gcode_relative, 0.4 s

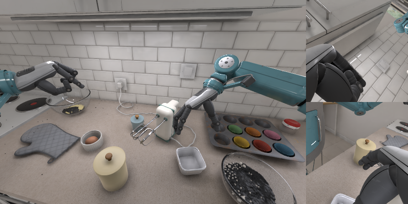R 436 -142 193, -46 -4 -88, -7 100 -1, 96, tips 15 -18 120, 21 111 122, 4 111 123. L 517 240 311, 51 -58 -63, -33 54 -77, 0, tips 21 -44 80, 17 -48 124, 6 -43 75. Base. Head 0 31. Camera 162 0 466, 85 0 -52, 0 -100 0

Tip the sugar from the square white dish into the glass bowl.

M2
